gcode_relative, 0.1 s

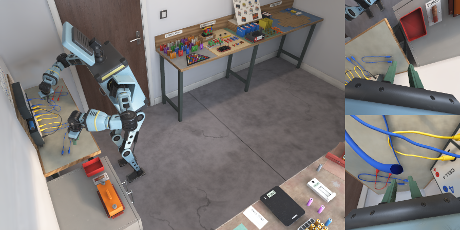R 489 -409 86, 10 -56 -82, 98 19 -1, 30. L 417 377 233, 20 -16 -97, 61 79 0, 30. Base. Camera 435 1616 1432, -37 -63 -68, -85 52 -2

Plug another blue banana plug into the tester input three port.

T1 G91 G1 X1.3 Y-10.1 Z-13.0 A0.2 B0.0 C-0.3 S30.3
